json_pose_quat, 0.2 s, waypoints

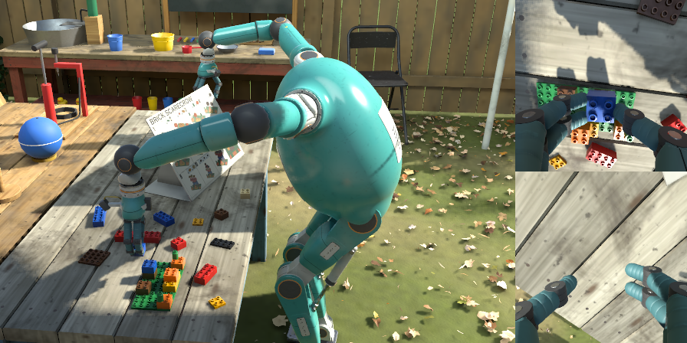R 525 -457 150, 1 0 -100, 61 79 1, 54, tips 0 -36 146, 12 35 147, -12 35 146. L 408 599 101, -1 3 -100, 18 -98 -3, 25, tips 0 21 145, 12 -22 146, -12 -21 146. Base. Camera -127 1733 887, 18 -89 -43, -98 -20 0
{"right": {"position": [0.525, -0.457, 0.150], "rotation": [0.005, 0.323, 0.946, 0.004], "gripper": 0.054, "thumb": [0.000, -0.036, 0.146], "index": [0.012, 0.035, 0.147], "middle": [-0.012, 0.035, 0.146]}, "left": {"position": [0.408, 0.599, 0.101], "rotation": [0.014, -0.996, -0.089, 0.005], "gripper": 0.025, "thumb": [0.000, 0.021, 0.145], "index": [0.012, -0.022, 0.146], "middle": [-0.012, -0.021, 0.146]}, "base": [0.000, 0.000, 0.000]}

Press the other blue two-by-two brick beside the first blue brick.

{"right": {"gripper": 0.053}, "left": {"position": [0.377, 0.656, 0.077], "rotation": [0.018, -0.997, -0.069, 0.006], "gripper": 0.011, "thumb": [0.000, -0.003, 0.133], "index": [0.012, -0.001, 0.138], "middle": [-0.012, -0.001, 0.138]}}
